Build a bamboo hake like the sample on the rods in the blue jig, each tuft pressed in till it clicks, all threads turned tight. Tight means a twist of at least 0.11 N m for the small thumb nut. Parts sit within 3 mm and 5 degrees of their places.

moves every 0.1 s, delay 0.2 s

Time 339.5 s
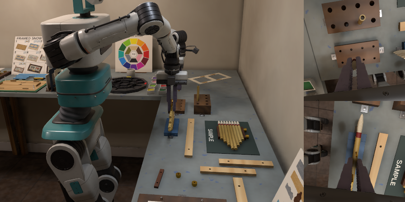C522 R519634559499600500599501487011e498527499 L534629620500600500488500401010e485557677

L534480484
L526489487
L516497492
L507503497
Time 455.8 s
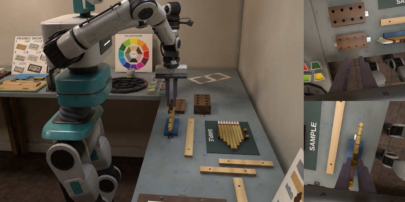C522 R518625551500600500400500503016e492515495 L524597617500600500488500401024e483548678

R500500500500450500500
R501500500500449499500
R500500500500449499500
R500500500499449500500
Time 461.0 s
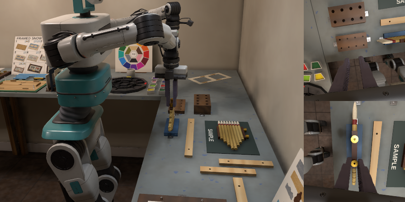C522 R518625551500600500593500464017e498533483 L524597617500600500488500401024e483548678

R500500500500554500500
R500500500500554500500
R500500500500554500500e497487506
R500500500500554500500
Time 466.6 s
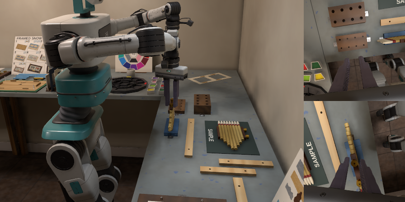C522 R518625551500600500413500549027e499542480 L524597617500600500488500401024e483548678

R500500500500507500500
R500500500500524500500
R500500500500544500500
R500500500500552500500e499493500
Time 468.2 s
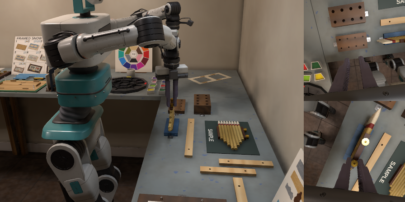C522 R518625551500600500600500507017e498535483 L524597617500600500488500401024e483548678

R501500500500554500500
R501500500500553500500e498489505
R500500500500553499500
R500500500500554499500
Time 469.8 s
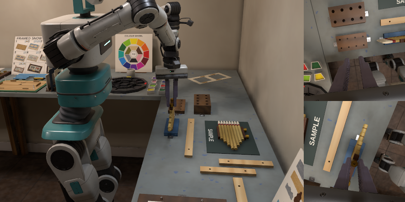C522 R518625551500600500400500500017e494518493 L524597617500600500488500401024e483548678

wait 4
R500499500
hold
hold
R500499500500501500515
hold
hold
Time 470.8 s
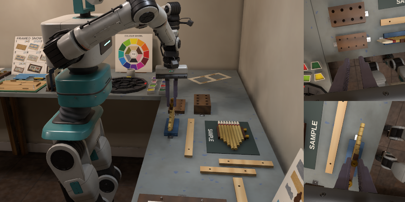C522 R518625551500600500400500504017e493517493 L524597617500600500488500401024e483548678

hold
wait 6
R500501500
hold
hold
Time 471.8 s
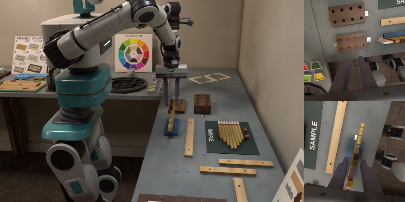C522 R518625551500600500400500505032e493517493 L524597617500600500488500401024e483548678

hold
R500500500500480500500
R500500500500461500500
R500500500500455500500
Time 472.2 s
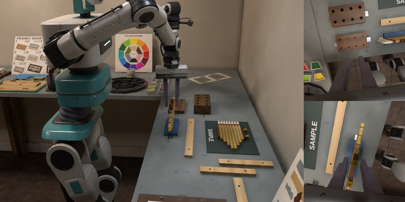C522 R518625551500600500400500501032e493517493 L524597617500600500488500401024e483548678

R500500500500458500500
R500500500500474500500
hold
hold
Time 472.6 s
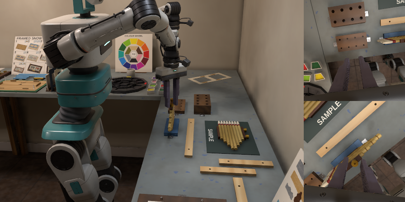C522 R518625551500600500419500442032e495521490 L524597617500600500488500401024e483548678

hold
R500500500500500499468
hold
hold
hold
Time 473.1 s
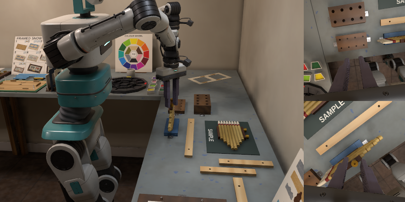C522 R518625551500600500420500439032e495522489 L524597617500600500488500401024e483548678

hold
hold
hold
hold
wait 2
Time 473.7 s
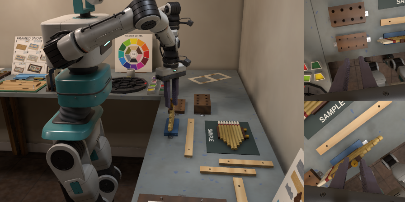C522 R518625551501600500421500439018e495522490 L524597617500600500488500401024e483548678

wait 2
R500500500500503501500
R500500500500506501500
R500500500500507500500
R500500500500507499500
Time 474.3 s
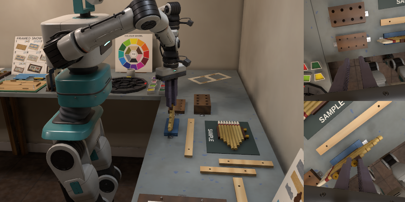C522 R518625551500600500419500441016e495522490 L524597617500600500488500401024e483548678

R500500500500506500500
R501500500500506500500
R500500500500507500500
R500500500500507500500
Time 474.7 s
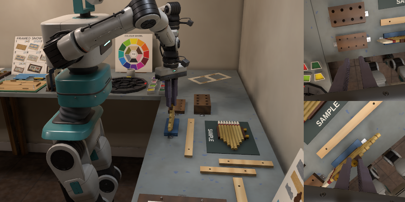C522 R518625551500600500414500449016e495521490 L524597617500600500488500401024e483548678

R500500500500497500500
hold
R500500500
hold
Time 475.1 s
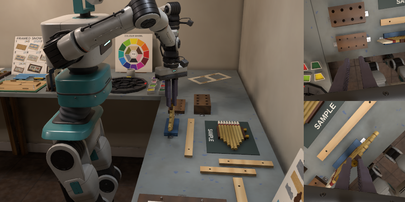C522 R518625551500600500412500453016e495521490 L524597617500600500488500401024e483548678

hold
R500500500500500500516
hold
hold
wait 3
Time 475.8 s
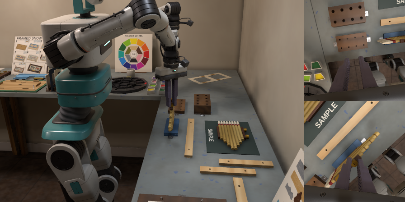C522 R518625551500600500412500452023e495521490 L524597617500600500488500401024e483548678

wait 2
R500496500
R500492500
R500486499
R500479498
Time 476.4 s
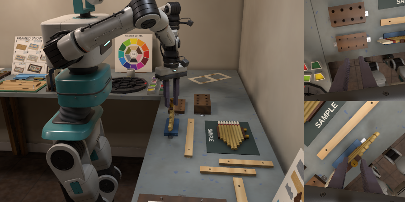C522 R518624551500600500412500452032e495521490 L524597617500600500488500401024e483548678

R499471492
R497466485
R496463479
R496462476
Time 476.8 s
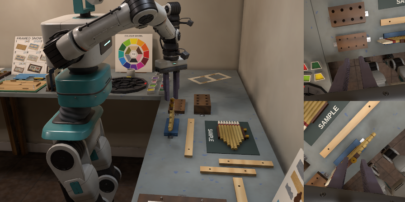C522 R518615550500600500412500452032e492516487 L524597617500600500488500401024e483548678

R497470480
R498481488
R499492494
hold
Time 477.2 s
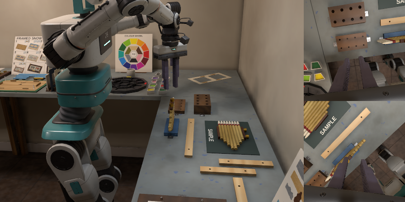C522 R517600540501600500412501452032e485509476 L524597617500600500488500401024e483548678

R500500500
hold
hold
hold
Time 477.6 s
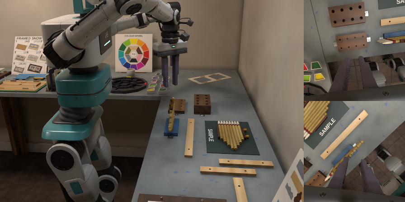C522 R517598539500600500412500452032e484508475 L524597617500600500488500401024e483548678

hold
hold
hold
hold
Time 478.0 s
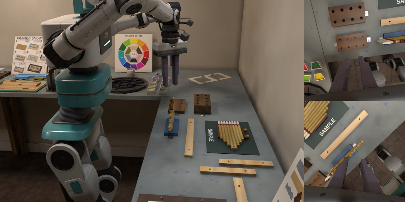C522 R517597539500600500412500452032e484508475 L524597617500600500488500401024e483548678

hold
hold
hold
hold
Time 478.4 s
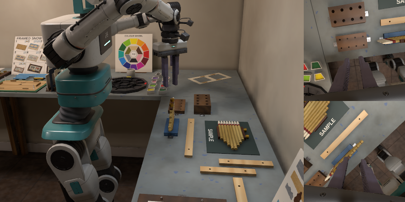C522 R517598539500600500412500452032e484508475 L524597617500600500488500401024e483548678

done
